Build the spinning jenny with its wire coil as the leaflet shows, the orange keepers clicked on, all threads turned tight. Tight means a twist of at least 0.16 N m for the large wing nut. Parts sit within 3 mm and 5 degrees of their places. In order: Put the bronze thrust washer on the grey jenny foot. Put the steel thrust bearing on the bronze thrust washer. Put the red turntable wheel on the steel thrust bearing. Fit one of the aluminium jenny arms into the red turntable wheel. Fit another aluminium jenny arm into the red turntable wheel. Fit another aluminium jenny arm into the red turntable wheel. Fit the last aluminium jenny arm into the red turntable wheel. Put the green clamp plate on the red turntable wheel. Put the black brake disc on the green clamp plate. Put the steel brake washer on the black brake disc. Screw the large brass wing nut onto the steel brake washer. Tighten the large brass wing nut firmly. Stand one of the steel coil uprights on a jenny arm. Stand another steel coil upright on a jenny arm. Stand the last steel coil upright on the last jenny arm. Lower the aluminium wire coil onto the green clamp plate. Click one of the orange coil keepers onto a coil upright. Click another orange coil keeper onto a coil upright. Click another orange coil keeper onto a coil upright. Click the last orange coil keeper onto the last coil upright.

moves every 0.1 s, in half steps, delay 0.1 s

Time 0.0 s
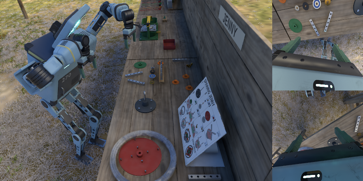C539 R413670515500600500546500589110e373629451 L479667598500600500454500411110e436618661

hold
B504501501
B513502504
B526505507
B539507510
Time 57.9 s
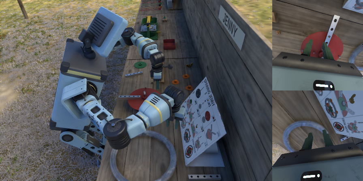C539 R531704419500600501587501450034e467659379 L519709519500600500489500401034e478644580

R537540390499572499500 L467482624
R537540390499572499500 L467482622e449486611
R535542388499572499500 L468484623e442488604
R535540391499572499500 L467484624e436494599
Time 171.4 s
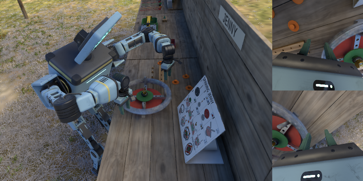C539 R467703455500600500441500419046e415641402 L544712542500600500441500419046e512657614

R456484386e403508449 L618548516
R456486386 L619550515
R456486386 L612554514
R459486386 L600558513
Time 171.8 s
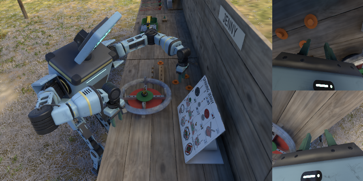C539 R457700430500600500441500419046e394643390 L570722546499600500441500419046e518658604

R457484387 L564554507
R457484387e424512487 L528546505
R456484389e430508493 L509528502
R459486397
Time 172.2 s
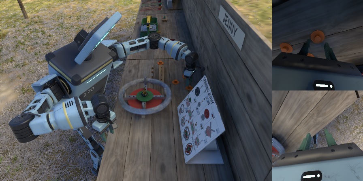C539 R447697405500600501441501419046e375647385 L581732547500600500441500419046e522662595

R469492422497500500500
R482496451
R493496478
hold
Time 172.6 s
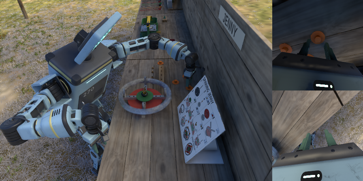C539 R441695390500600500441500419046e365650385 L581733547500600501441501419046e522663595

hold
R500500500
L501502499500500500492
L504516496
L507528495
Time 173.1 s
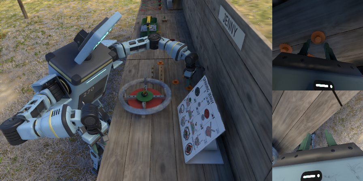C539 R441695390500600500441500419046e365650385 L581733547500600500441501419039e522663594

L506534497
L501534499
L500522500
L500506500
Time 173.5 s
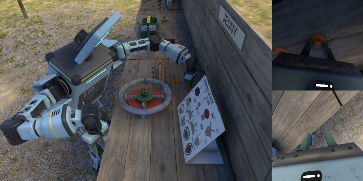C539 R441695390500600500441500419046e365650385 L582740546500600501441500419038e523666592

hold
hold
L500500500500498500462
hold
hold
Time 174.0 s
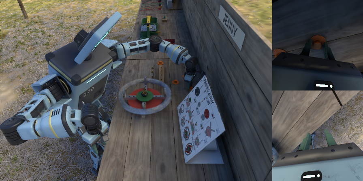C539 R441695390500600500441500419046e365650385 L582741546500600500442501419036e523666592

hold
L500496500
L500482500
L499464499500502500500
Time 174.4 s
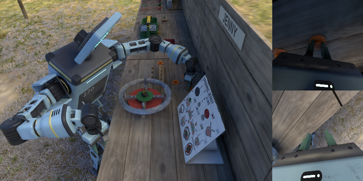C539 R441695390500600500441500419046e365650385 L582740546500600500442500419022e523666592

L488434489500504500500e495470512
L476410478500504500500e495456509
L457408461500506500500
L443418444500510500500
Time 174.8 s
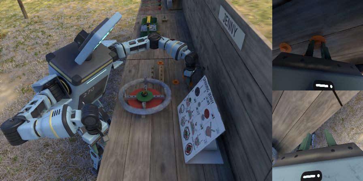C539 R441695390500600500441500419046e365650385 L580727544500600501440501420022e522660594

L431438436501512501500
L428438428499514501500
L423442427500514503500e499468480
L422444428500512503500e502466472
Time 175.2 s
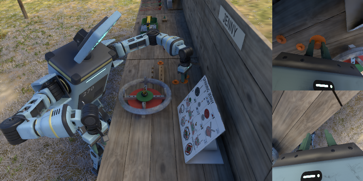C539 R441695390500600500441500419046e365649385 L566711530501600500433501425022e521654594

L424444429500512500500e502468469
L425442428500514500500e500464465
L426450429499514501500
L432464435499512501500
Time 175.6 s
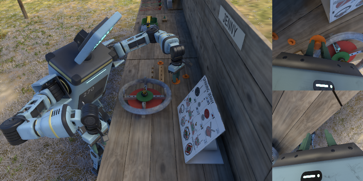C539 R441695390500600500441500419046e365650385 L549699515501600501426501432022e521646587

L456494459
L479520481500504500500
L496522496
hold
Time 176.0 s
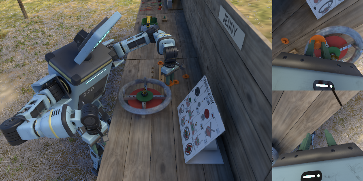C539 R441695390500600500441500419046e365650385 L538696505501600500423501437022e522644581

hold
hold
L487504496
L473508494
